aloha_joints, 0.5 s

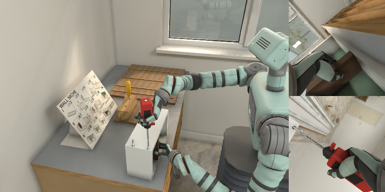R joints 87 12 -47 82 67 -52 -48, 546 221 350, 85 40 -35, -45 89 -7, 12, tips 16 22 106, 18 52 100, 4 41 90. L joints 9 15 -17 111 54 -34 -105, 516 95 78, 99 -3 -17, 3 100 0, 11, tips 11 -28 104, 19 -52 105, 5 -52 105. Torso joints 241. Base. Camera 331 929 912, 22 -82 -52, -97 -25 -2
[0.154, 0.255, -0.297, 1.944, 0.950, -0.590, -1.836, 0.14, 0.011, -0.028, 0.104, 0.019, -0.052, 0.105, 0.005, -0.052, 0.105, 1.520, 0.213, -0.819, 1.424, 1.175, -0.914, -0.834, 0.14, 0.016, 0.022, 0.106, 0.018, 0.052, 0.100, 0.004, 0.041, 0.090, 0.241, 0.000, 0.000, 0.000]

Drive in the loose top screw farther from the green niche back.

[0.151, 0.256, -0.297, 1.938, 0.949, -0.587, -1.839, 0.00, 0.021, -0.070, 0.076, 0.016, -0.029, 0.093, 0.004, -0.031, 0.092, 1.522, 0.207, -0.822, 1.414, 1.175, -0.911, -0.837, 0.00, 0.018, 0.057, 0.093, 0.017, 0.032, 0.091, 0.005, 0.027, 0.077, 0.241, 0.000, 0.000, 0.000]
